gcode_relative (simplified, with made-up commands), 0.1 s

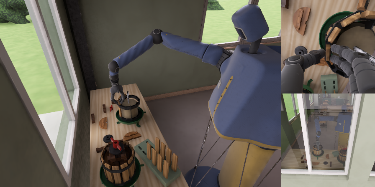R 900 -234 269, -4 -2 -100, -78 -62 5, 11, tips 0 -18 176, 15 16 178, -15 17 178. Base. Camera 471 882 1095, 17 -83 -54, -98 -18 -4

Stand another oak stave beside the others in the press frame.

G91 G1 X-0.2 Y-0.1 Z9.4 A0.0 B0.0 C0.0 S22.1
M100 (thumb) 0.0 -4.8 0.8
M100 (index) 0.0 3.5 0.7
M100 (middle) 0.0 2.6 0.7
